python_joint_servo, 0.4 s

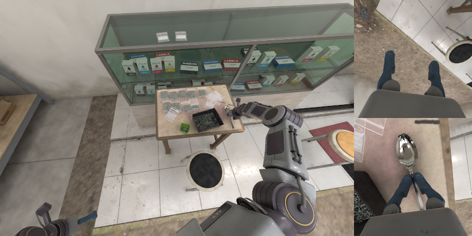R joints 93 60 13 60 4 -14 -37, 370 -586 686, 32 -16 -93, -44 -90 0, 5. L joints 156 -4 -30 135 -16 -25 -19, 279 318 902, 0 0 -100, 0 -100 0, 72. Torso joints 410. Base. Head -32 62. Camera 214 -34 1434, 40 -25 -88, -53 -85 0
right.servo_j([1.632, 1.039, 0.228, 1.052, 0.074, -0.243, -0.651])
right.gripper.move(0.005)
left.servo_j([2.716, -0.068, -0.516, 2.348, -0.288, -0.431, -0.332])
left.gripper.move(0.072)
torso.move(0.410)
base.move(0.000, 0.000, 0.000)
head.move(-0.559, 1.083)

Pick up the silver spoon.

right.servo_j([1.842, 1.021, 0.081, 1.110, 0.137, -0.403, -0.824])
right.gripper.move(0.000)
